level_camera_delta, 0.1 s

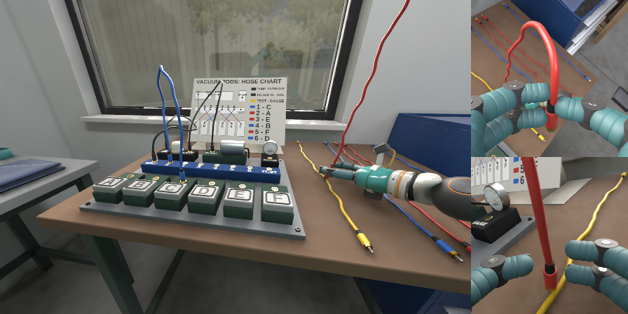R 269 213 414, -47 20 86, 88 20 43, 25, tips 0 -22 130, 12 21 130, -12 20 130. L 235 -206 289, 66 72 21, 48 -20 -85, 3, tips 0 13 130, 12 -6 133, -12 -9 130. Base. Head 0 23. Camera 251, 0 39 92, 100 0 0

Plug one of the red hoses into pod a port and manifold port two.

R500500501500500500501t500500500i500500500m500501500 L500500500500500500497t500489493i500511492m500508495
